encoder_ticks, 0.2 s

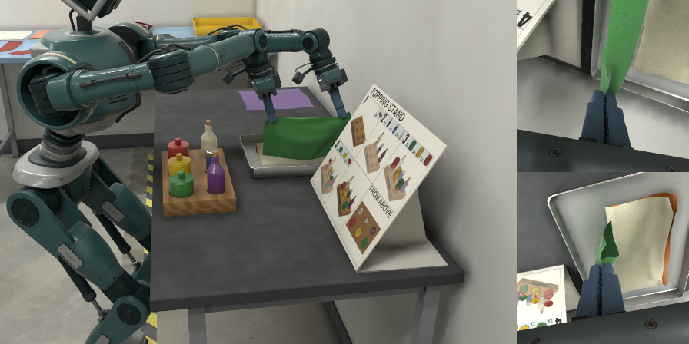R joints 104 9 -93 80 -87 82 51, 520 34 953, 24 9 -97, -34 94 1, 2. L joints 94 14 -82 46 85 -72 -131, 703 104 952, 41 -21 -89, -22 92 -32, 2. Torso joints 290. Base. Camera 747 -1400 1448, -16 90 -41, 98 18 1
3237,2155,985,2956,1057,2979,2629,2,3119,2210,1112,2569,3013,1234,552,2,290,0,0,2048

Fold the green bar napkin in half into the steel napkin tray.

3218,2148,972,2963,1040,2959,2644,0,3097,2230,1111,2597,3002,1252,561,0,290,0,0,2048
